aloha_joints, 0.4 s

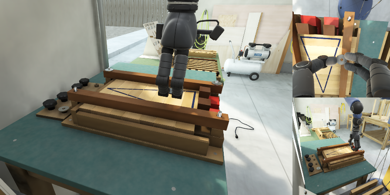R joints 93 24 -114 121 -69 -10 80, 568 -39 129, 1 0 -100, -26 97 0, 18, tips 0 -22 159, 15 17 160, -15 19 160. Torso joints 851. Base. Camera 416 316 310, 49 -74 -46, -83 -55 1
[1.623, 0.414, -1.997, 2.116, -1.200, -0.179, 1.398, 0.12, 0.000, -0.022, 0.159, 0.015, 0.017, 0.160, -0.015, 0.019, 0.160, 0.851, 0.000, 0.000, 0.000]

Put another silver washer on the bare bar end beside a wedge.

[1.599, 0.403, -2.023, 2.293, -1.217, -0.270, 1.574, 0.02, 0.000, -0.020, 0.158, 0.015, 0.017, 0.159, -0.015, 0.017, 0.159, 0.852, 0.000, 0.000, 0.000]
